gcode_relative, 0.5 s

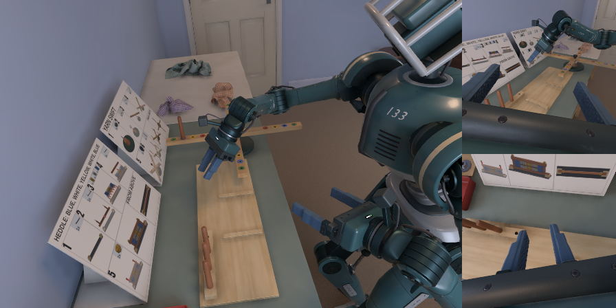R 574 -88 194, 59 22 -77, 35 -93 1, 32. L 337 208 309, 54 -84 -7, -82 -51 -25, 110. Base. Camera 519 696 786, -3 -82 -57, -99 9 -8

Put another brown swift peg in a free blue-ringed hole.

T1 G91 G1 X-9.7 Y106.6 Z-37.2 A-0.1 B0.1 C5.9 S32.3
